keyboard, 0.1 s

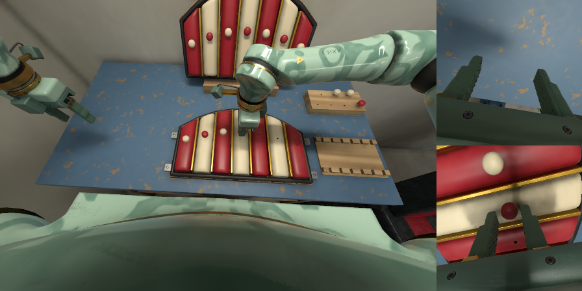R 78 406 244, -1 100 0, 6 0 100, 30. L -404 346 242, 0 100 0, 100 0 -6, 68. Base. Head 3 66. Camera 472, 0 91 41, 100 0 0

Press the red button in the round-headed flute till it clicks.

-
